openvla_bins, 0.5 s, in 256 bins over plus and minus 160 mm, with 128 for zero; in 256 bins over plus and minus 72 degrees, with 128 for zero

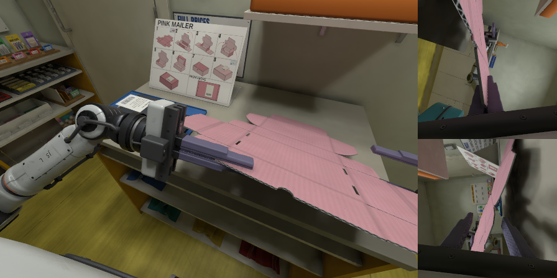R 375 58 397, -87 -35 34, -12 83 55, 65. L 58 43 274, 95 28 -10, 23 -90 -36, 3. Base. Head 16 45. Camera 1217, 0 -71 -71

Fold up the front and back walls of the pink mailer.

76 105 151 129 118 121 50 128 128 128 128 128 128 0 128 128 128 128 128
